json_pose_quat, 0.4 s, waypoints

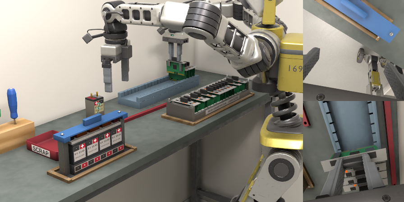R 496 -421 149, 0 0 -100, 95 -32 0, 31. L 419 381 265, 0 0 -100, 0 -100 0, 110. Base. Camera -183 1695 687, 33 -89 -32, -94 -35 -1
{"right": {"position": [0.496, -0.421, 0.149], "rotation": [0.001, 0.812, 0.584, 0.002], "gripper": 0.031}, "left": {"position": [0.419, 0.381, 0.265], "rotation": [0.000, 1.000, 0.000, 0.000], "gripper": 0.110}, "base": [0.000, 0.000, 0.000]}

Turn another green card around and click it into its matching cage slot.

{"right": {"position": [0.442, -0.391, 0.206], "rotation": [-0.002, 0.732, 0.682, 0.003], "gripper": 0.021}}
